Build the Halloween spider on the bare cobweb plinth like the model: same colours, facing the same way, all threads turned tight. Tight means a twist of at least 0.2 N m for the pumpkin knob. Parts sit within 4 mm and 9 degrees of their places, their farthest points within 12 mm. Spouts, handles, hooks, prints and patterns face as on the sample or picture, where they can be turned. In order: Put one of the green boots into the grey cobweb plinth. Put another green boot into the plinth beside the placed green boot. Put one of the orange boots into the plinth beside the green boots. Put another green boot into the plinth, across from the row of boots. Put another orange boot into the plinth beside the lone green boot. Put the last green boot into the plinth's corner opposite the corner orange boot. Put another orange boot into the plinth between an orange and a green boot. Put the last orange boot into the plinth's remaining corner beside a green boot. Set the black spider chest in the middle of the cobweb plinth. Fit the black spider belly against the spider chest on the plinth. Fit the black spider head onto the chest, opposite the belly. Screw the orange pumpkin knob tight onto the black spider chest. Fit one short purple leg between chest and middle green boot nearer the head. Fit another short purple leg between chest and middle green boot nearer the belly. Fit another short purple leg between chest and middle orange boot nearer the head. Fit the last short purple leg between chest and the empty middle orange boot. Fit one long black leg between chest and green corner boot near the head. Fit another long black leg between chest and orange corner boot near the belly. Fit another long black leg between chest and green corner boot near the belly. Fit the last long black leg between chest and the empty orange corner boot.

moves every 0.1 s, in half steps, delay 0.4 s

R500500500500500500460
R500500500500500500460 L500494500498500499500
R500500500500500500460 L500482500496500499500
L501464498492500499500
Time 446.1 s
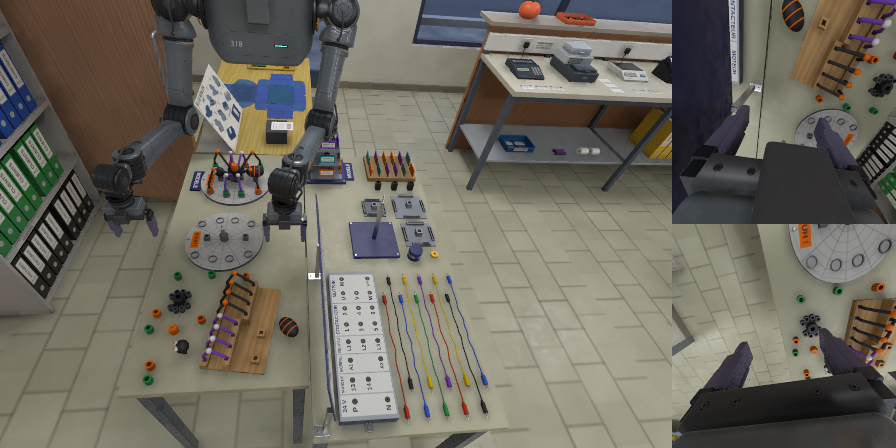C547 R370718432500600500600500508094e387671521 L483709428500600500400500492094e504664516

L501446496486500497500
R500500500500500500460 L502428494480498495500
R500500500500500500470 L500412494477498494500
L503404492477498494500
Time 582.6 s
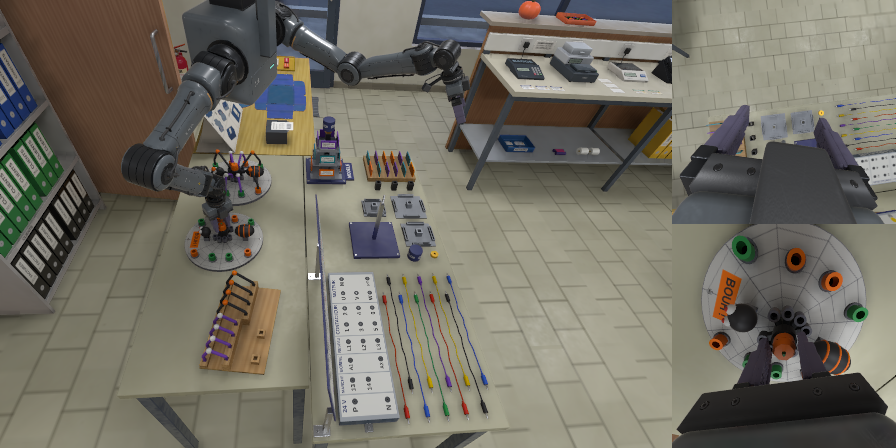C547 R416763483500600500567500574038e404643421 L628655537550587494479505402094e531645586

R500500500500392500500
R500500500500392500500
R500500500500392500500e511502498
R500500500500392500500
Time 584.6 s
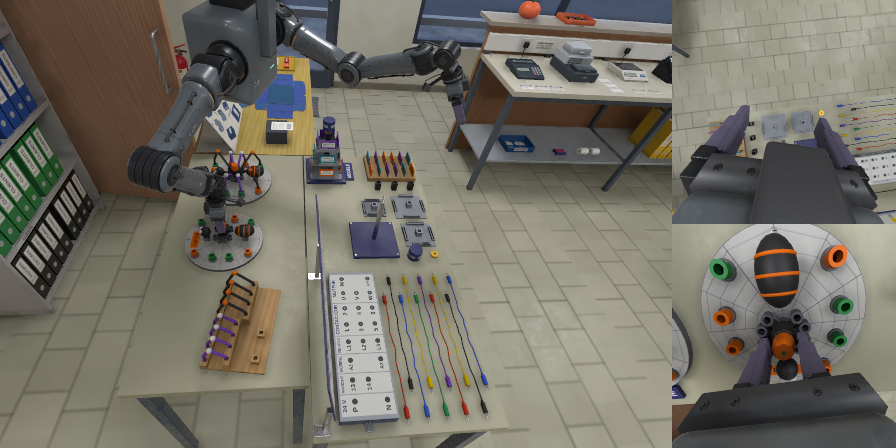C547 R416763483500600500528500404038e407643421 L628655537550587494479505402094e531645586

R500500500
hold
R500500500500500500462
R500500500
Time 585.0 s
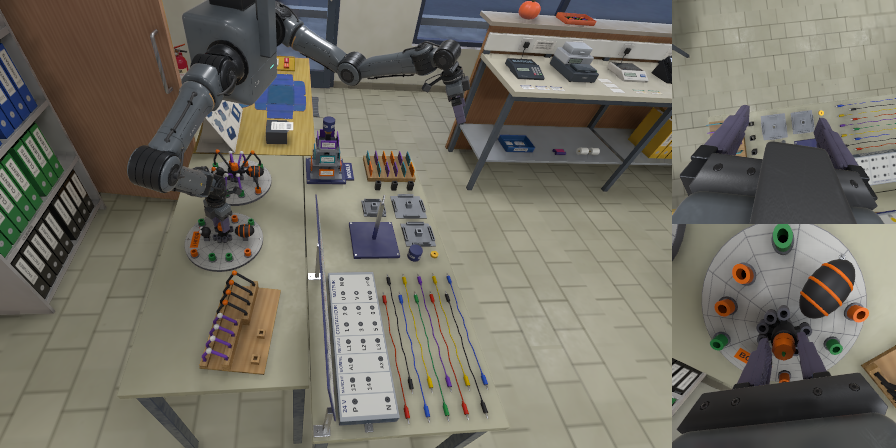C547 R416763483500600500582500443038e408643420 L628655537550587494479505402094e531645586

hold
hold
hold
hold
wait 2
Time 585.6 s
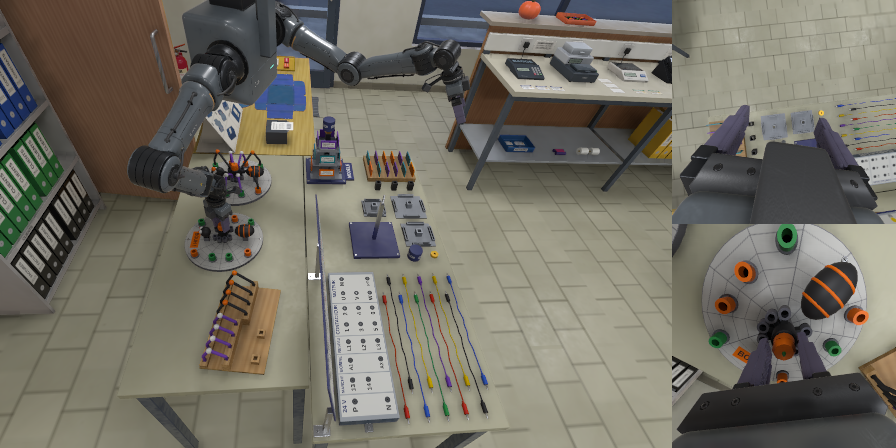C547 R416763483500600500583500444038e408643420 L628655537550587494479505402094e531645586

R500500500500544500500
R500500500500586500500
R500500500500598500500
R500500500500598500500e504500499
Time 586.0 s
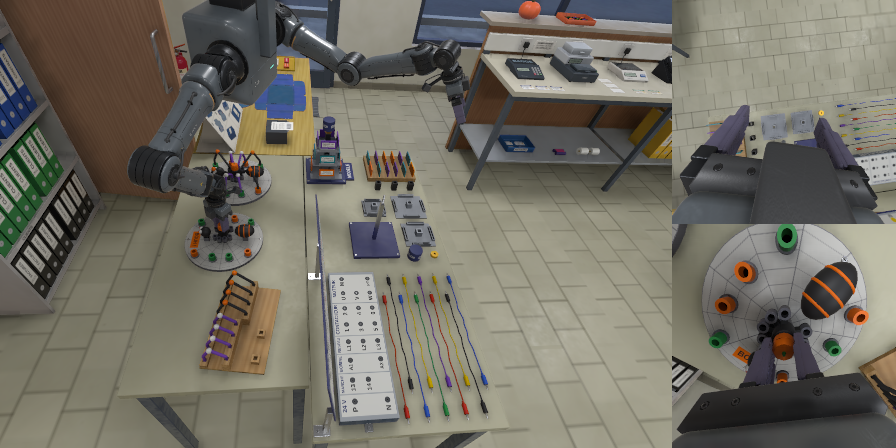C547 R416763483500600500583500444029e408643421 L628655537550587494479505402094e531645586

R500500500500598500500
R500500500500594500500
R500500500500570500500
R500500500500544500500
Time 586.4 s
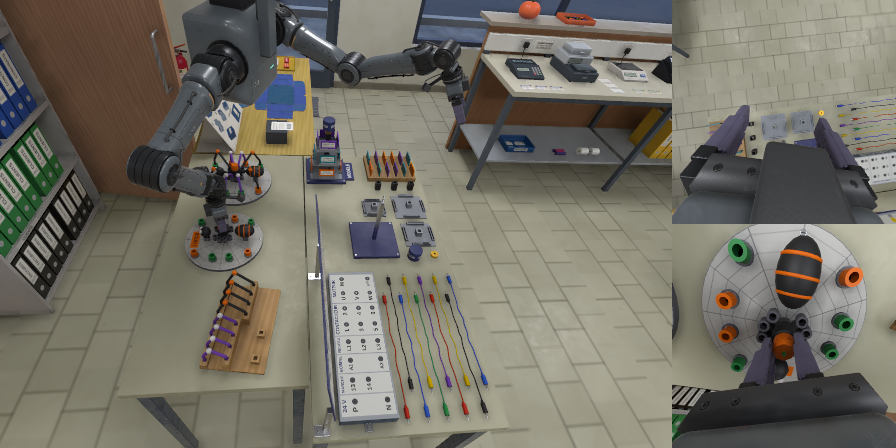C547 R416763483500600500536500407029e407643421 L628655537550587494479505402094e531645586

R501500498500534500500
R501500498500532500500
R501500498500532500500
R501500498500538500500
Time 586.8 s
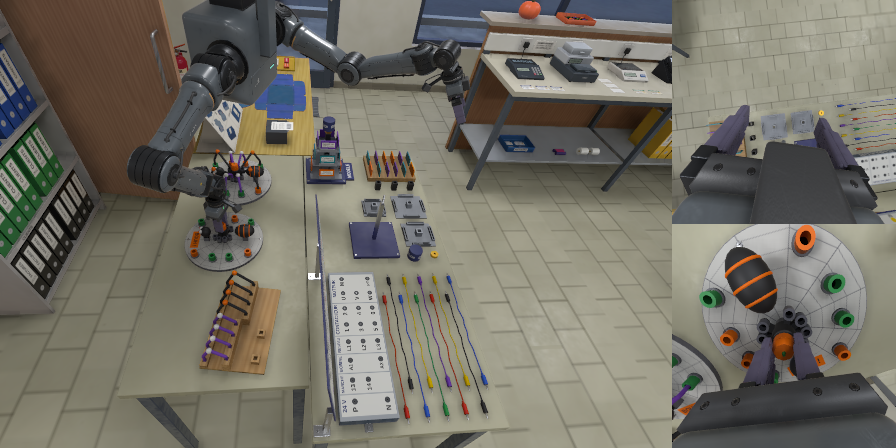C547 R416763483500600500476500403029e407643421 L628655537550587494479505402094e531645586

R501500498500560500500
R501500498500586500500
R501500498500596500500
R501500498500598500500
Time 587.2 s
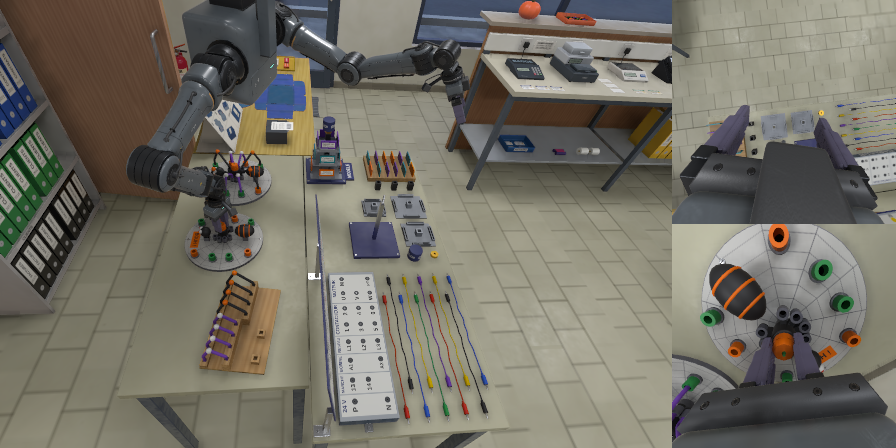C547 R416763483500600500452500412029e407643421 L628655537550587494479505402094e531645586

R501500498500598500500
R501500498499594502500
R501500498499570502500
R501500498500546500500
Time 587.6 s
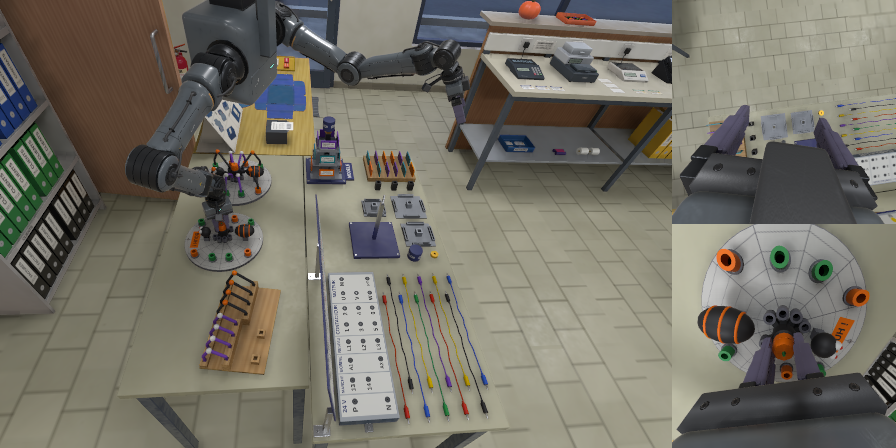C547 R416763483500600500409500459029e406643421 L628655538550587494479505402094e531645586

R501500498500536500500
R501500498500532500500
R501500498500532500500
R501500498499536502500
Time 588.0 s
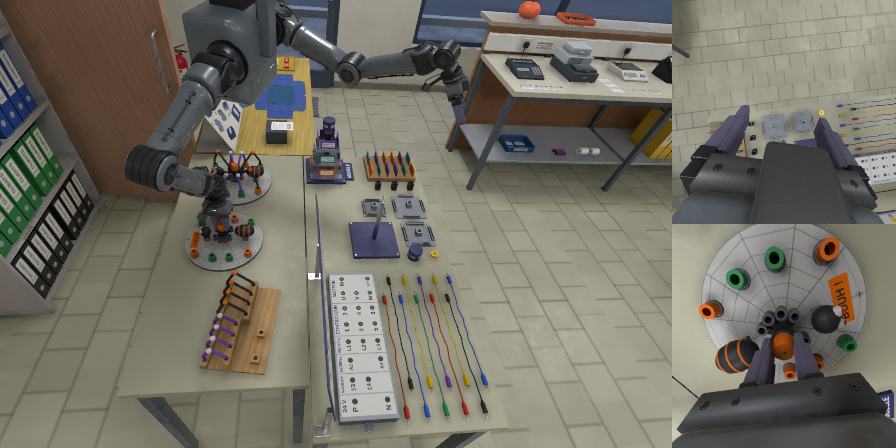C547 R416763483500600500402500519029e406643421 L628655538550587494479505402094e531645586

R501500498499560502500
R501500498500582500500
R500500500500568500500
R500500500500544500500
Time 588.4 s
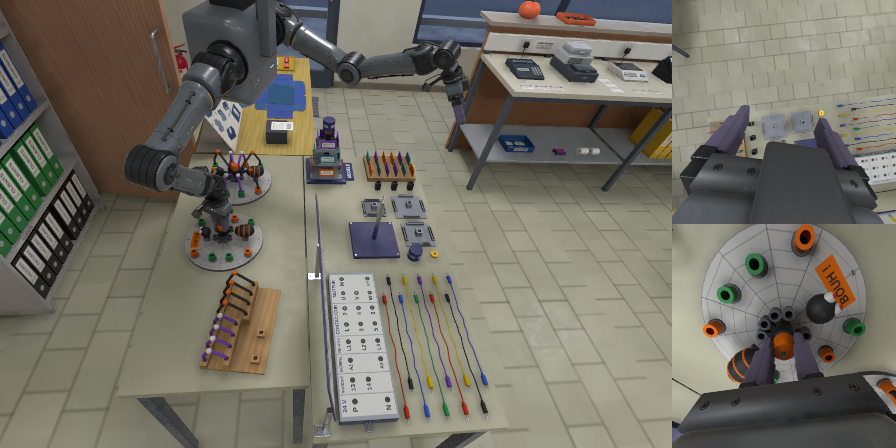C547 R416763483500600500410500544029e405643421 L628655538550587494479505402094e531645586

R500500500500534500500
R500500500500532500500
R500500500500532500500
R500500500500534500500
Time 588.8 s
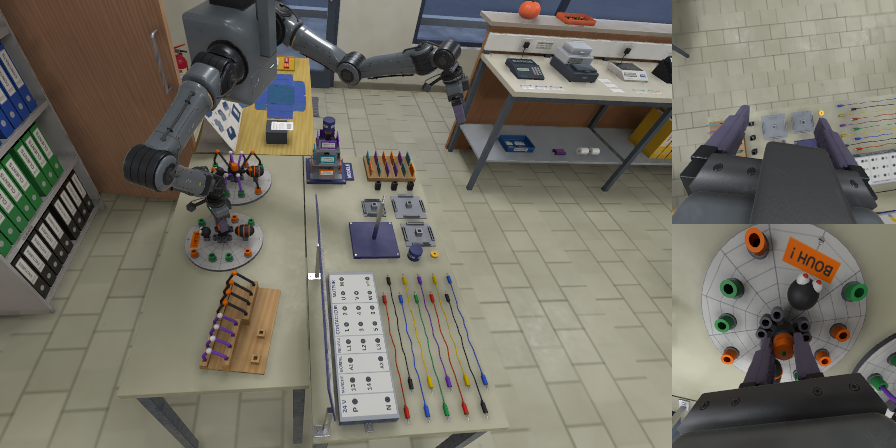C547 R416763483500600500442500581029e405643421 L628655537550587494479505402094e531645586

R500500500500544500500
R500500500500554500500
R500500500500556500500
R500500500500558500500e505500498
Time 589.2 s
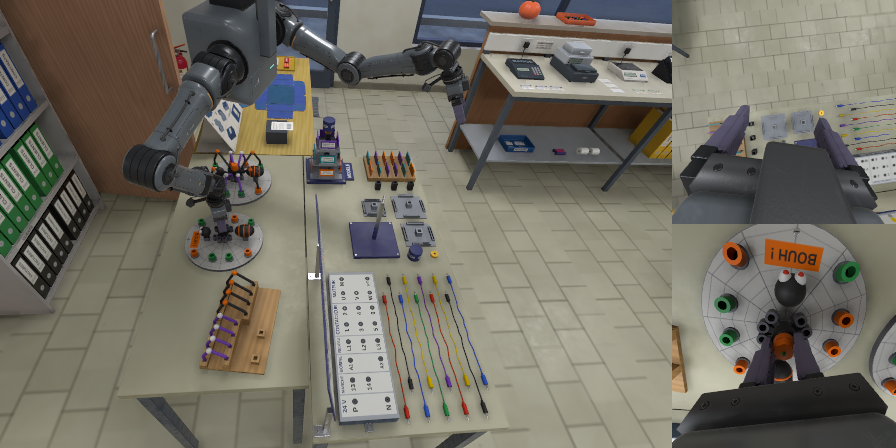C547 R416763483500600500465500594029e405643421 L628655537550587494479505402094e531645586

R500500500500558500500
R500500500500558500500
R500500500500558500500
R500500500500554500500
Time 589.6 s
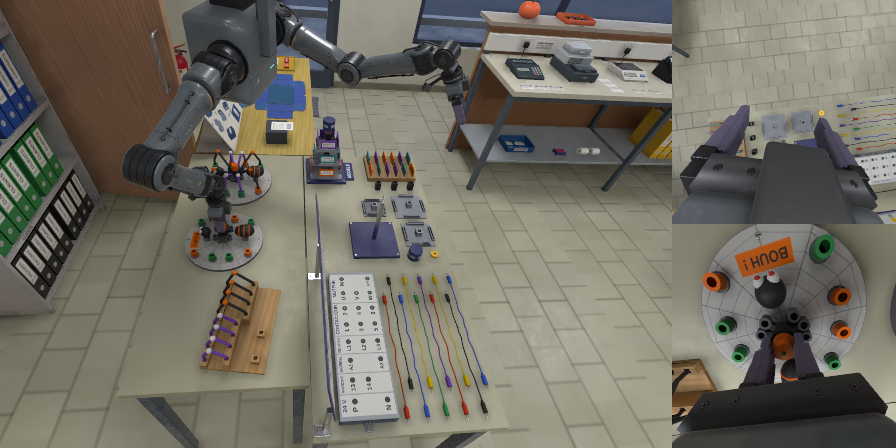C547 R416763483500600500505500600029e404643421 L628655537550587494479505402094e531645586

R500500500500542500500
R500500500500526500500
R500500500500520500500
R500500500500520500500
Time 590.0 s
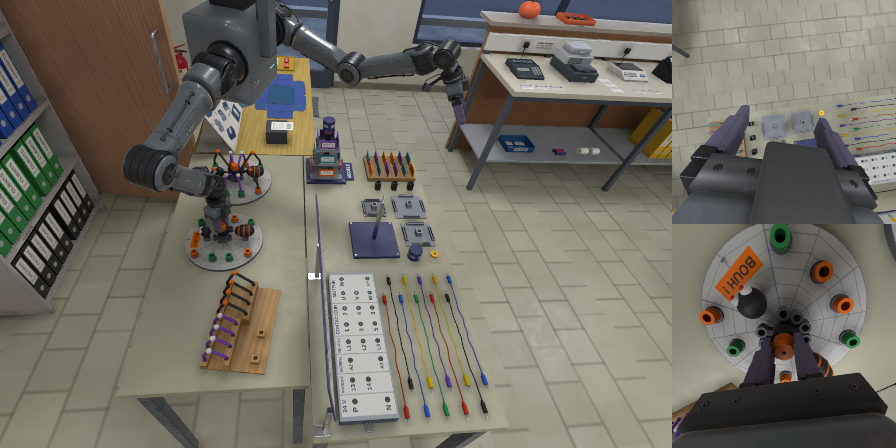C547 R416763483500600500548500588029e405643421 L628655537550587494479505402094e531645586

R500500500500518500500
R500500500500520500500
R500500500500536500500
R500500500500552500500
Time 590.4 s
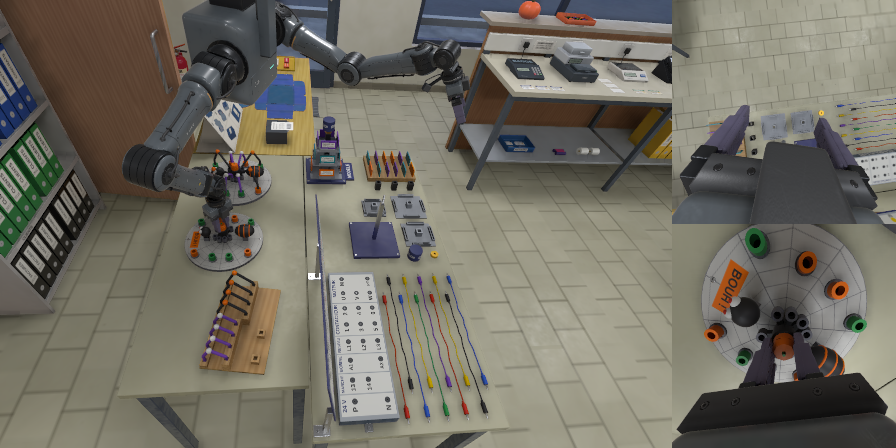C547 R416763483500600500565500576029e404643421 L628655537550587494479505402094e531645586

R500500500500556500500
R500500500500558500500
R500500500500558500500
R500500500500554500500
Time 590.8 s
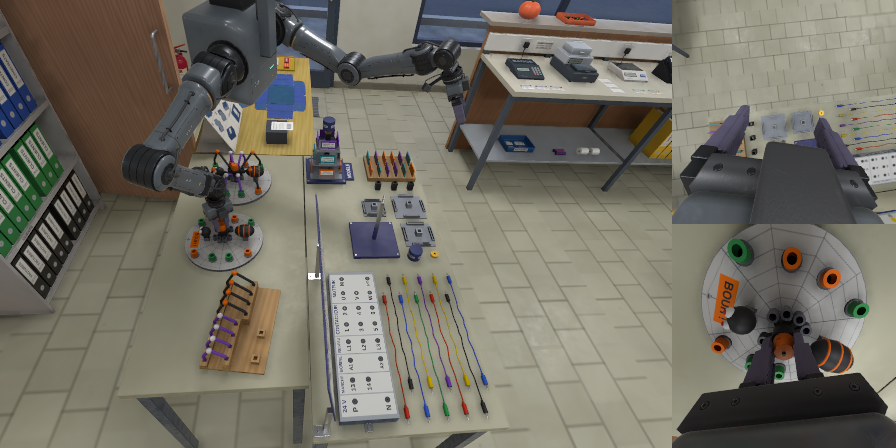C547 R416763483500600500581500558029e404643421 L628655537550587494479505402094e531645586

R500500500500500500500
hold
hold
hold
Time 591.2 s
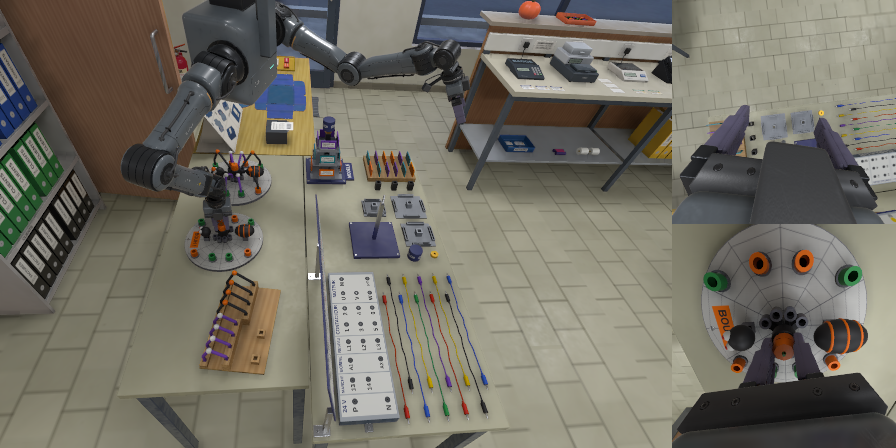C547 R416763483500600500598500519029e404643421 L628655537550587494479505402094e531645586

hold
R500500500500500500500
R500500500500510500500
R500500500500522500500
R500500500500528500500
R500500500500528500500
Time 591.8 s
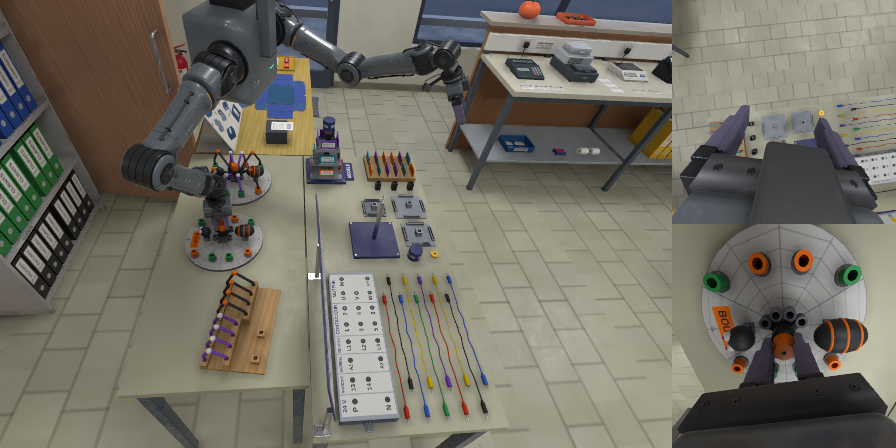C547 R416763483500600500597500522029e404643421 L628655537550587494479505402094e531645586

R500500500500518500500
R500500500500508500500
hold
hold
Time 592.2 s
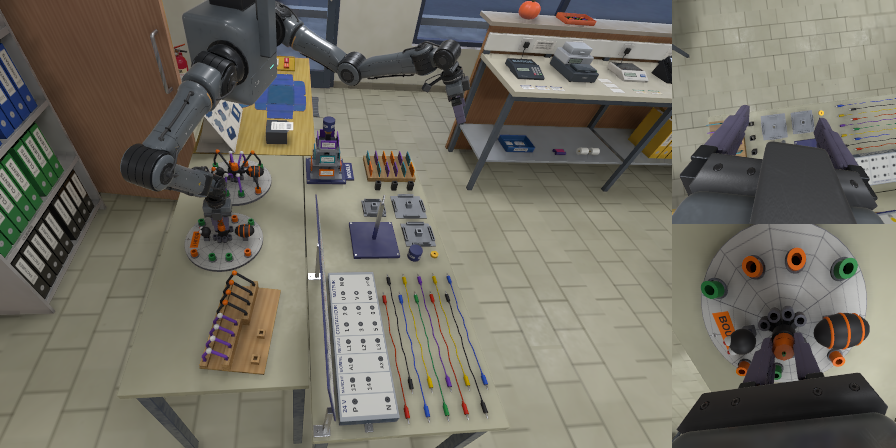C547 R416763483500600500599500511029e404643422 L628655537550587494479505402094e531645586

R500500500500504500515
hold
hold
hold
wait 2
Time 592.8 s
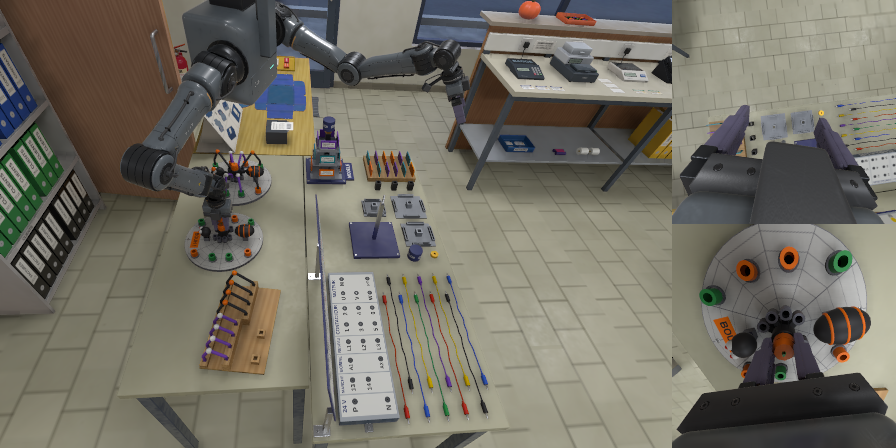C547 R416763483500600500600500504029e404643422 L628655537550587494479505402094e531645586

hold
hold
R500490500
R500478500
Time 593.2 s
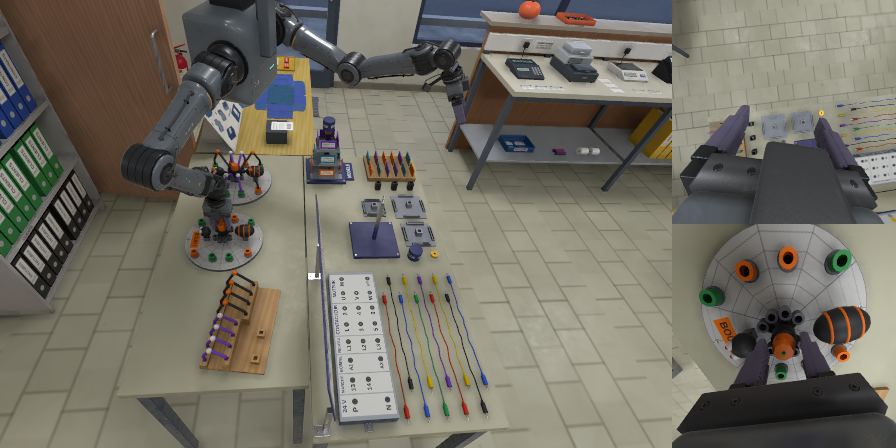C547 R416763483500600500600500503044e404643422 L628655537550587494479505402094e531645586

R500474500
R499478502
R500488500
hold
hold
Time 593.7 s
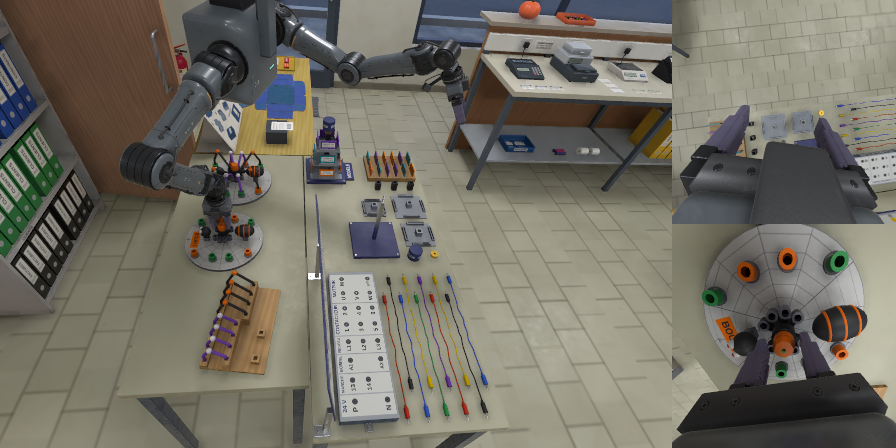C547 R416761483500600500600500502044e404641421 L628655537550587494479505402094e531645586

hold
R500490494500498500484
R502482482500494500500
R506478460500486500500
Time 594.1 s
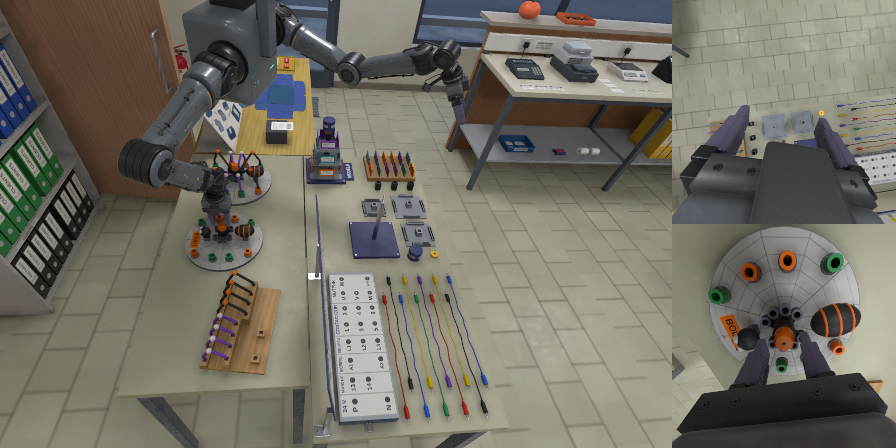C547 R416758483500600500600500503044e404639420 L628655537550587494479505402094e531645586

R509478438500476500500
R513480414500468500500
R516482395500464500500
R516486387500462500500
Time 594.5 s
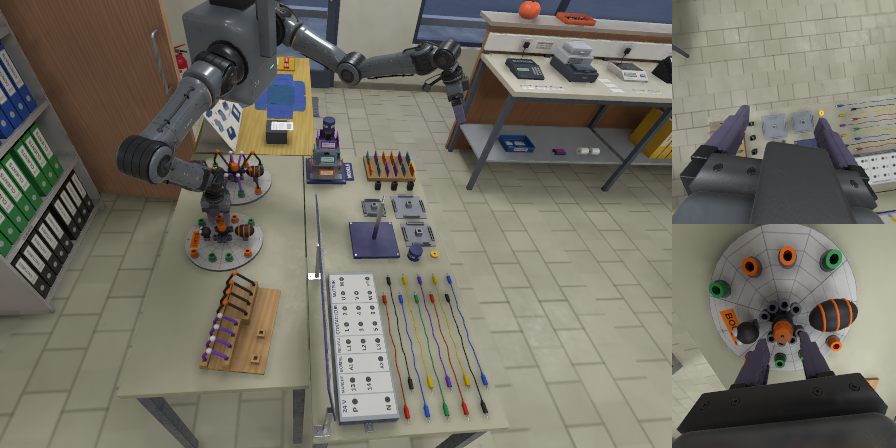C547 R416755480500600500600500506036e405636419 L628655537550587494479505402094e531645586

R516488383500460500500
R518490381500460500500
R519492379500460500500
R518494381500458500500
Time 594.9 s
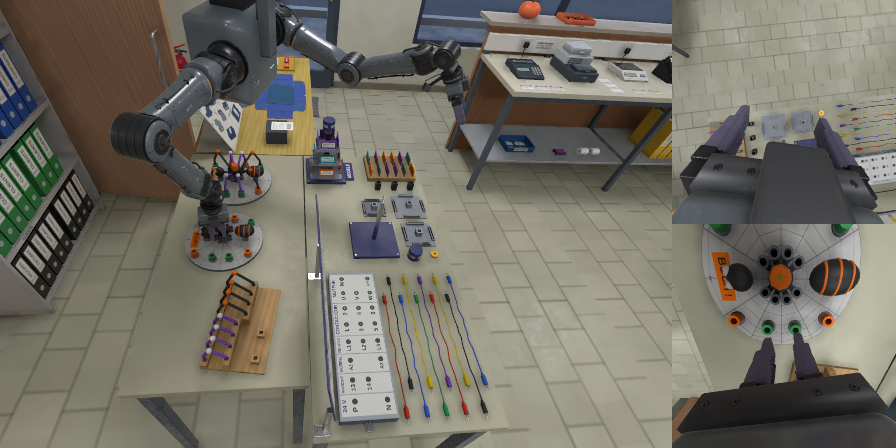C547 R420751460500600500595500531028e408619417 L628655537550587494479505402094e531645586

R518496381500458500500
R516498381500460500500
R516498381500460500500
R518498383500460500500
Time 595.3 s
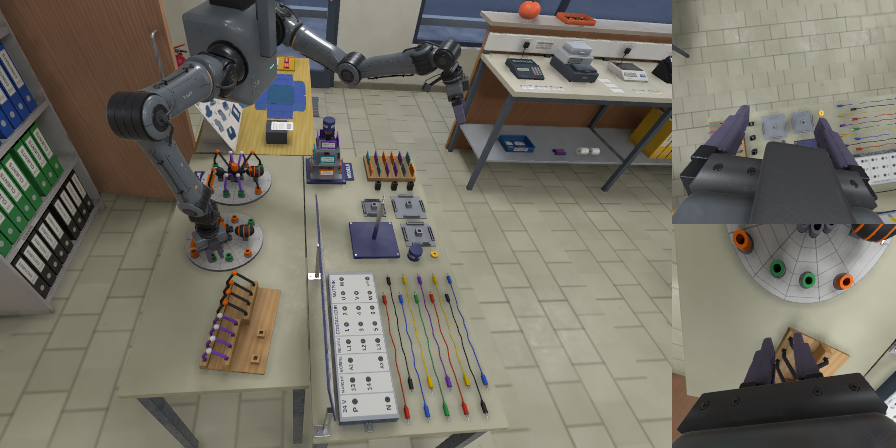C547 R423749433500600500581500559028e411606418 L628655537550587494479505402094e531645586

R518500381498460499500
R518502381497460501500
R518504383499460502500
R517508385500460500500
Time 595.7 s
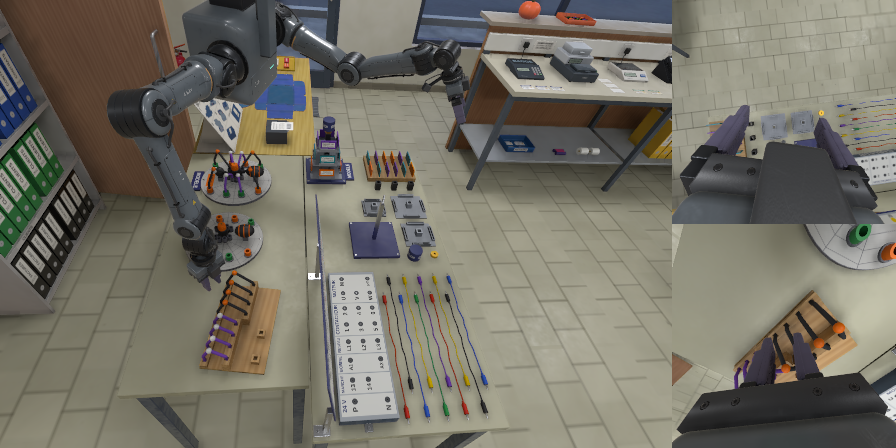C547 R427748406500600501558499581028e412605418 L628655537550587494479505402094e531645586

R515510391498462499500
R513512409497470501500
R509514431497478501500
R504518459498484499500
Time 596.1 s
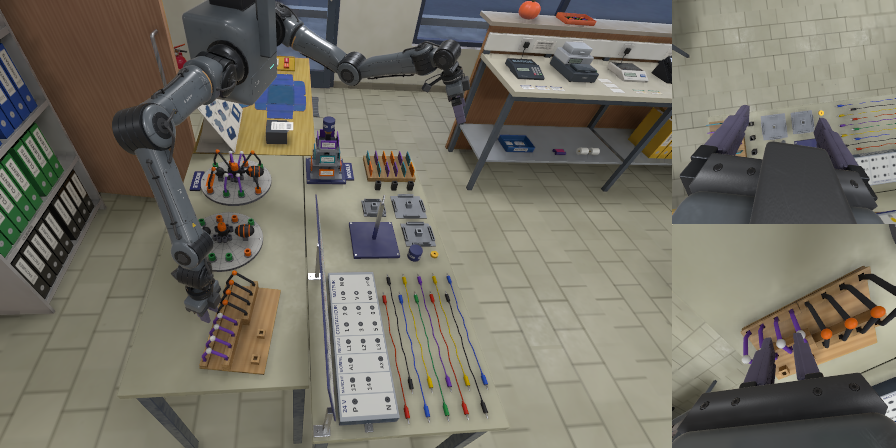C547 R431749380500600501530499595028e412613417 L628655537550587494479505402094e531645586

R503516480500490500500
R501510492
hold
hold
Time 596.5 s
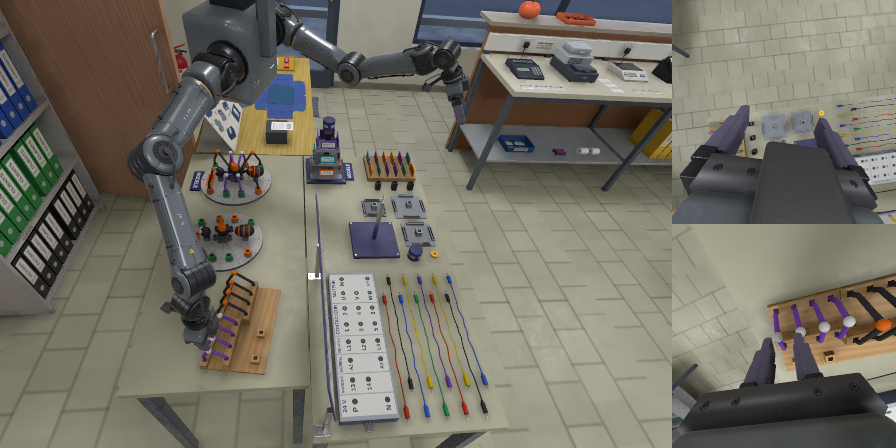C547 R434752362500600500510500600028e412633417 L628655537550587494479505402094e531645586

hold
R501506498
R501516498
R500526500
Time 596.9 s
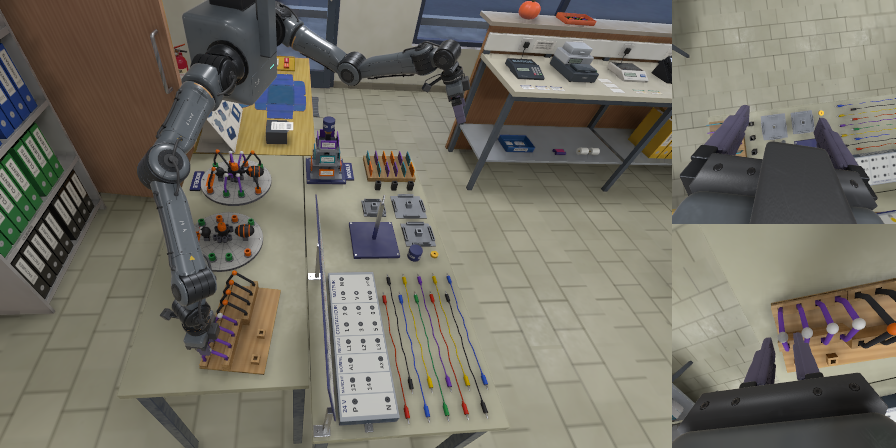C547 R434754361500600501507499600028e414640418 L628655537550587494479505402094e531645586

R500532500
R501528498498498499500
R500520500
R501510498
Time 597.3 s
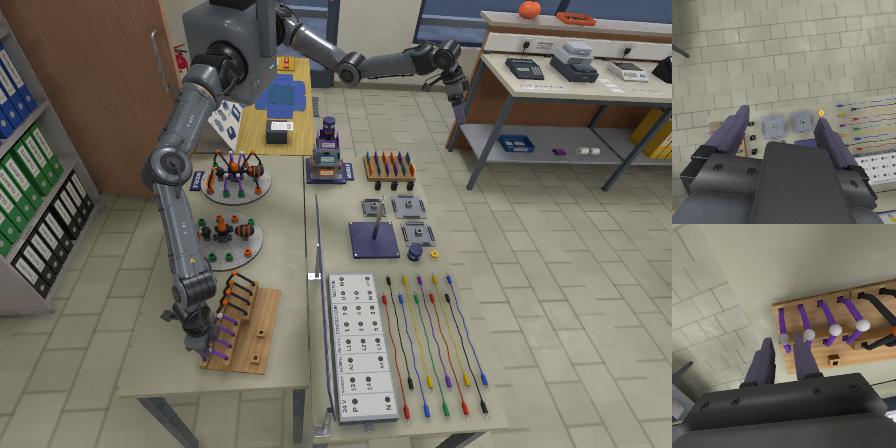C547 R434756360500600500507500600028e415642419 L628655537550587494479505402094e531645586

hold
R500500500
hold
R498500499500500500472
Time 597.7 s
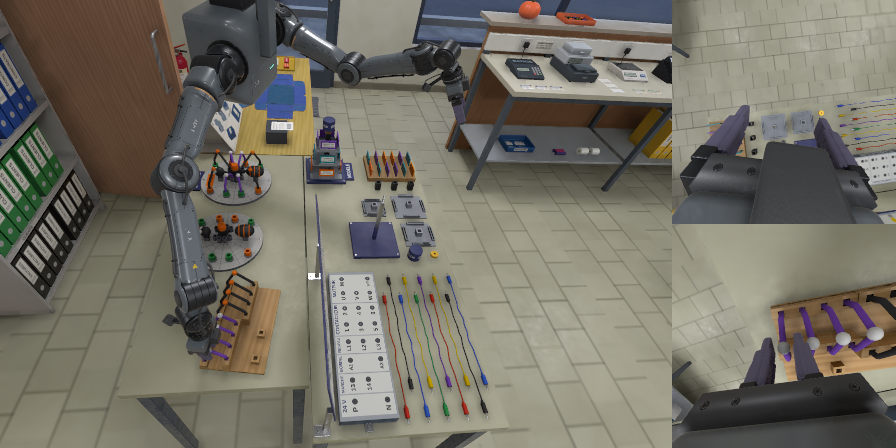C547 R434761360500600500506500600028e418648420 L628655537550587494479505402094e531645586

hold
hold
hold
hold
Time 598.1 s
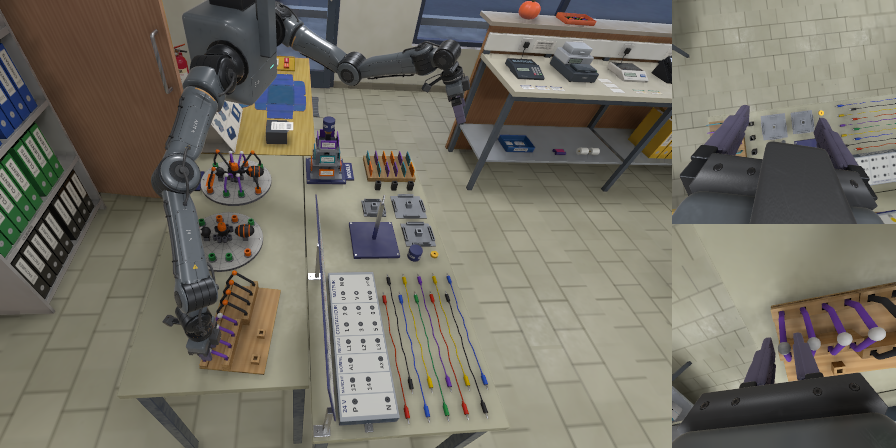C547 R434761360500600500506500600028e419649420 L628655537550587494479505402094e531645586

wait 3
R500488500
R500478500
R501470498
R500464500
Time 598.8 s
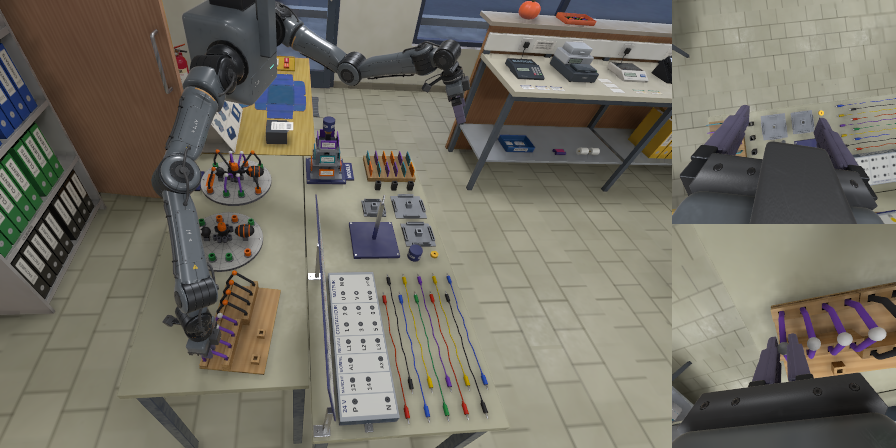C547 R434761360500600500506500600015e419649420 L628655537550587494479505402094e531645586

R499452504500492500500
R497442509500484500500
R495438526500478500500
R494442549502472501500
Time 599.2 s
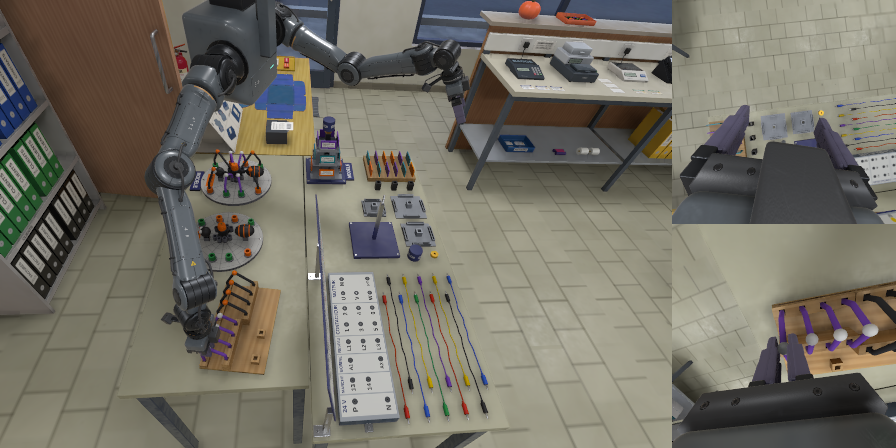C547 R434757360500600500506500600015e416644419 L628655537550587494479505402094e531645586

R488452576502468501500
R480464595503466499500
R474476610503462499500
R474488618502458501500
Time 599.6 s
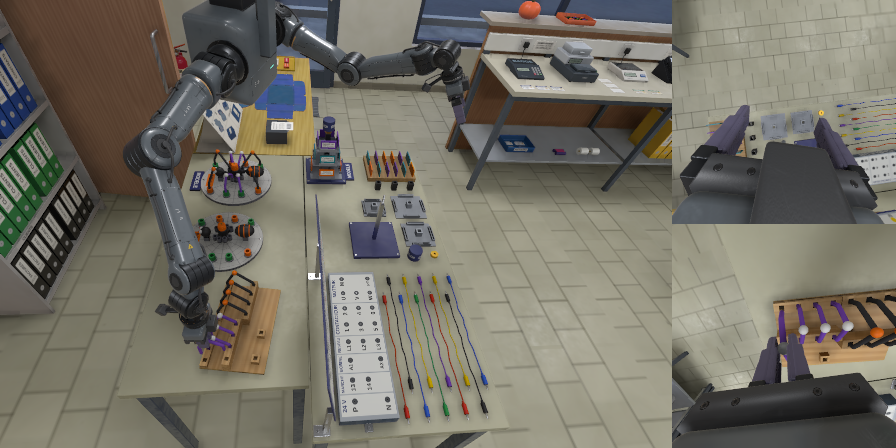C547 R433745362500600499495501600015e412625417 L628655537550587494479505402094e531645586

R475498620502456501500
R475506620502456501500
R475510620500458500500
R475514620500458500500
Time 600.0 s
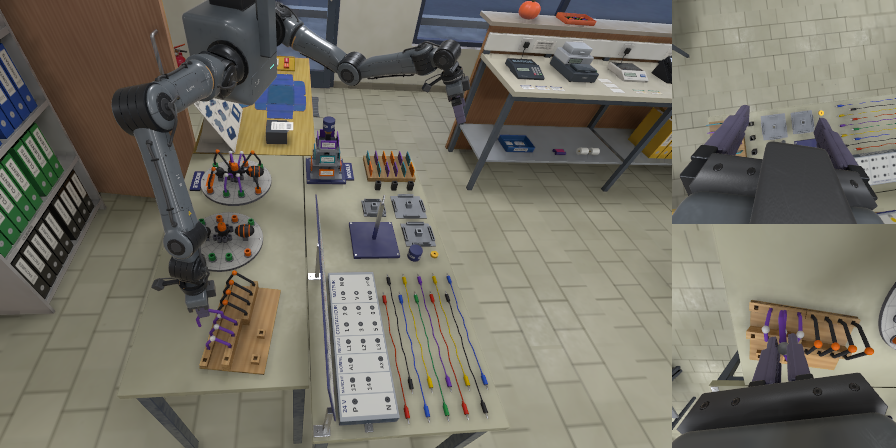C547 R429737382500600499469501595015e415600418 L628655537550587494479505402094e531645586

R475520619502458501500
R475524619503458499500
R475526619501458498500
R476528617500458500500
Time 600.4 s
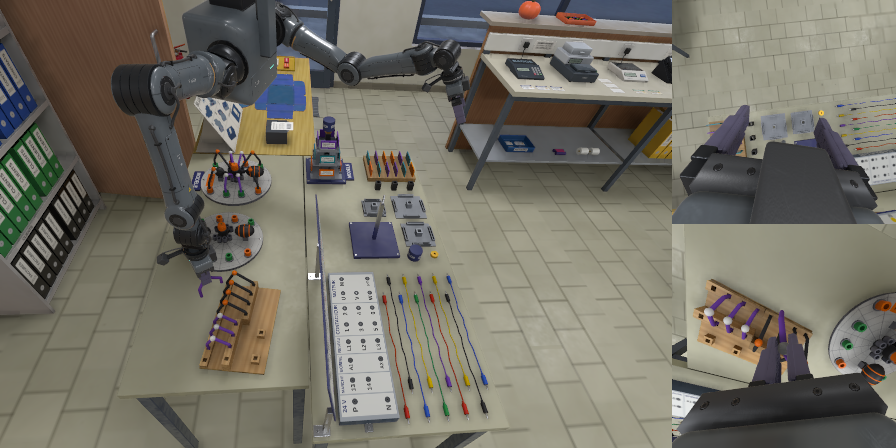C547 R423737409500600499439500579015e417592420 L628655537550587494479505402094e531645586

R476530610500458500500
R479532603500460500500
R481532584500468500500
R487530561500476500500
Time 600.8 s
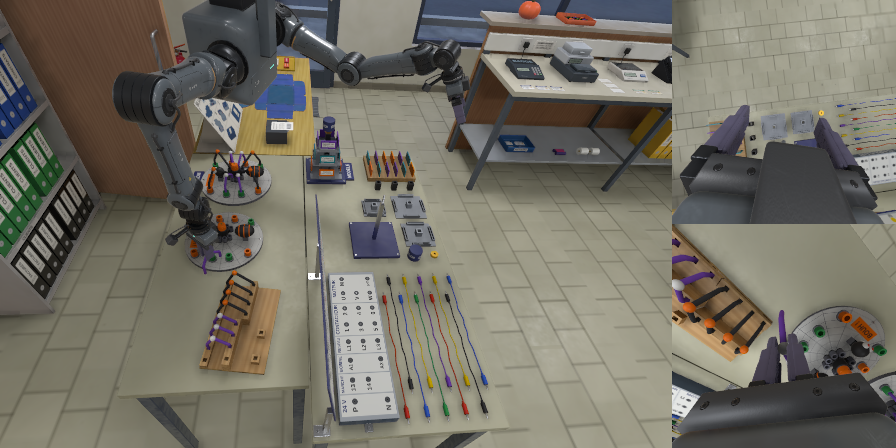C547 R418742436500600500417500555015e416598419 L628655537550587494479505402094e531645586

R491526537502484501500
R496520518502490501500
R500510506500496500500
hold
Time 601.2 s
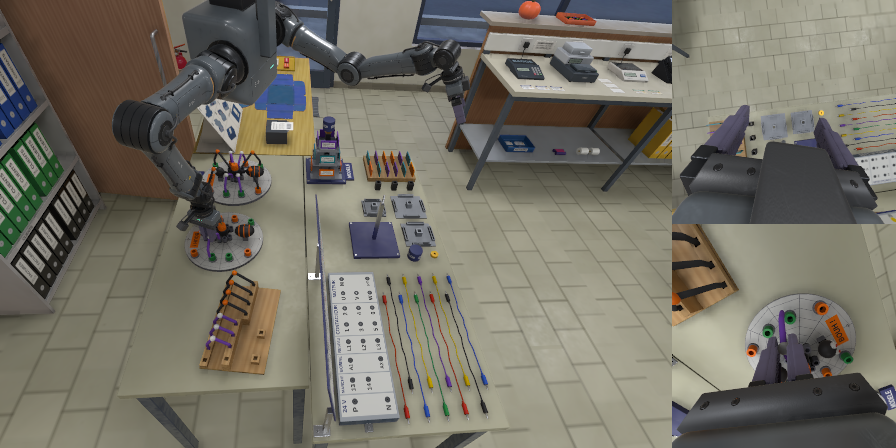C547 R413749458500600500404500529015e411614417 L628655538550587494479505402094e531645586

hold
hold
R501504498
R501506498
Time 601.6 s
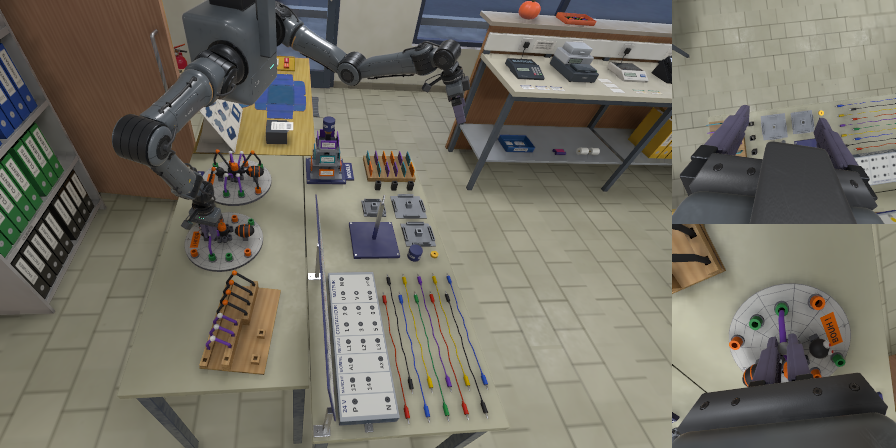C547 R412753464500600500402500521015e409621417 L628655537550587494479505402094e531645586

R500508500
R500510500
R500510500
R500510500
R500510500
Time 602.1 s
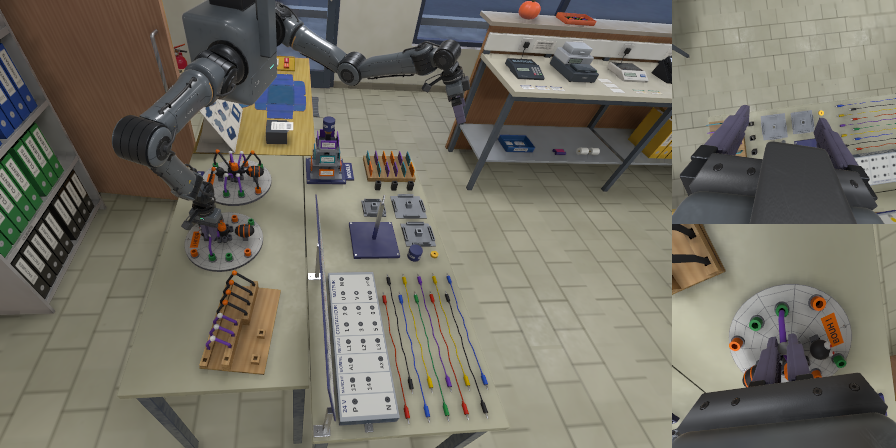C547 R412754464500600500402500521015e408621417 L628655537550587494479505402094e531645586

R500510500
R500510500
R500512500
R500512500
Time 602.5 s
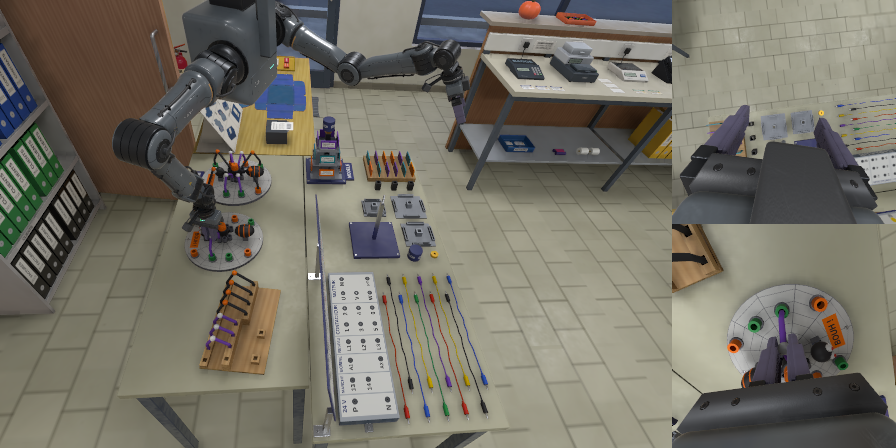C547 R412756464500600500402500521015e408624417 L628655537550587494479505402094e531645586

R500512500
R500514500
R500514500
R500514500
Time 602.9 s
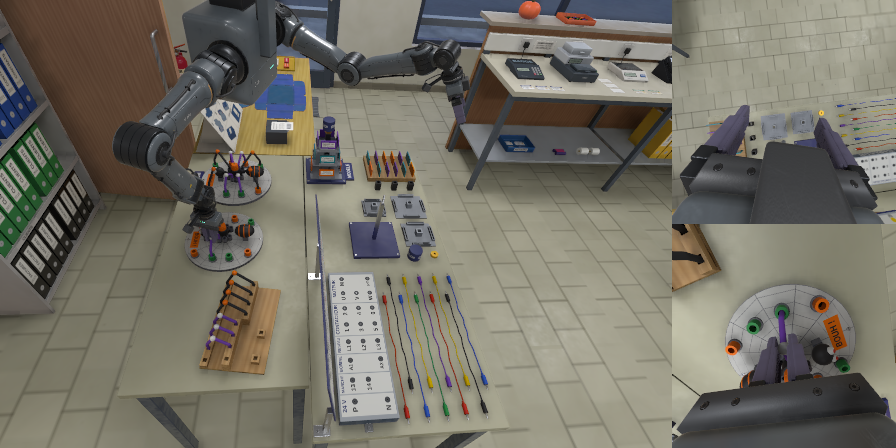C547 R412758464500600500402500521015e407626418 L628655537550587494479505402094e531645586

R500518500
hold
hold
hold
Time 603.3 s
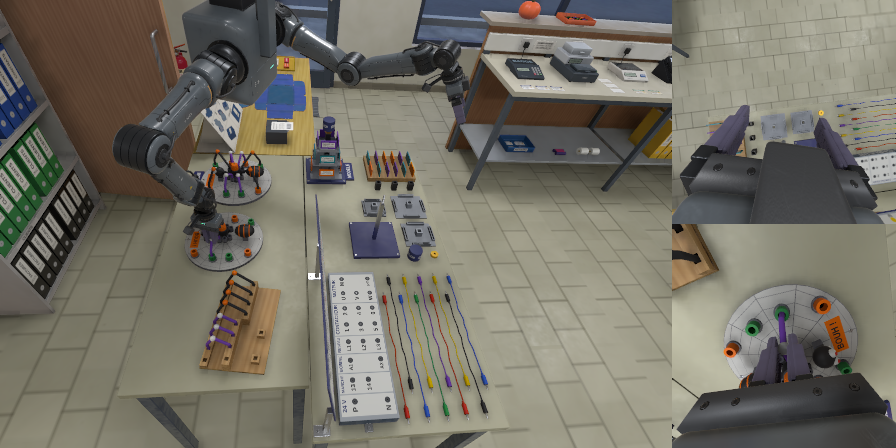C547 R412760464500600500402500521015e406627418 L628655537550587494479505402094e531645586

R500508500500498500513
R500502500
R500500500
hold
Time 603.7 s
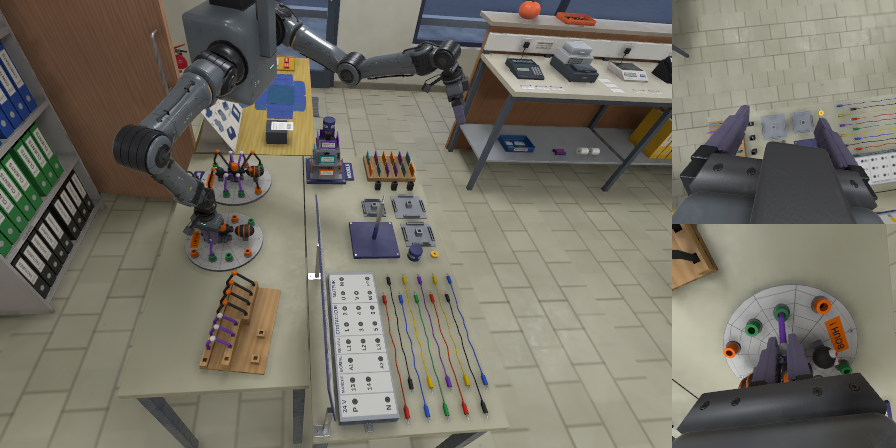C547 R412760464500600500402500521015e406628418 L628656537550587494479505402094e531645586

hold
hold
hold
hold
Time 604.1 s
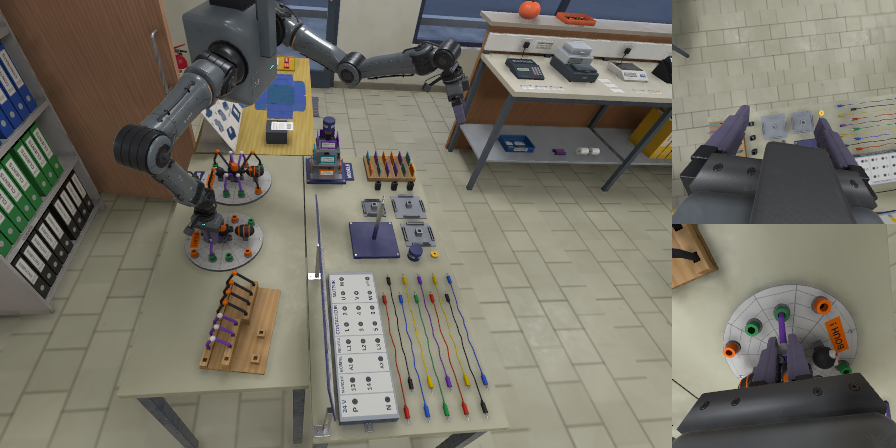C547 R412760464500600500402500520016e406627418 L628655537550587494479505402094e532645586

R500488500
R501476498500502500500
R502466494498504499500
R503460484500508500500
R509464461500518500500
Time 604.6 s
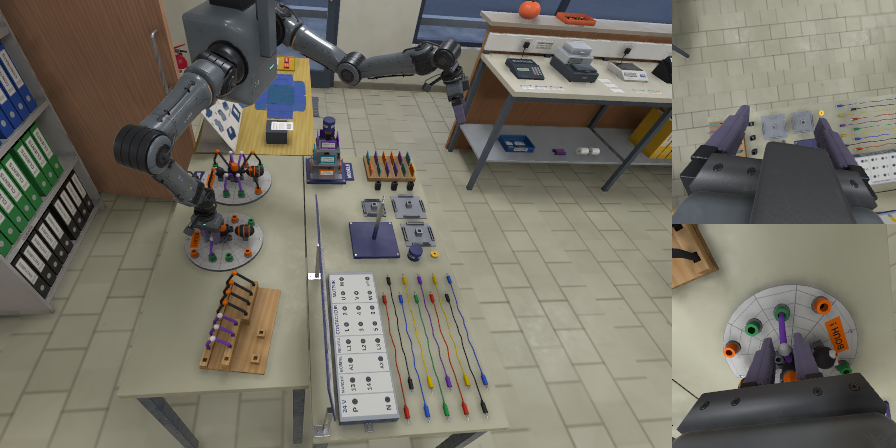C547 R412760464500600500402500520028e406627418 L628655537550587494479505402094e531645586

R516472436500528500500
R522480412500538500500
R524486394500546500500
R527488387500548500500
